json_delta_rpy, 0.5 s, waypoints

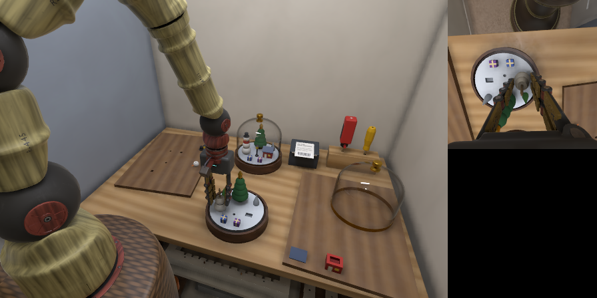R 404 -186 95, 0 0 -100, 8 100 0, 40. Base. Camera -164 -379 668, 81 24 -54, 27 -96 -3

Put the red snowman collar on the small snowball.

{"arm": {"position": {"x": 13.6, "y": 4.9, "z": 62.2}}}
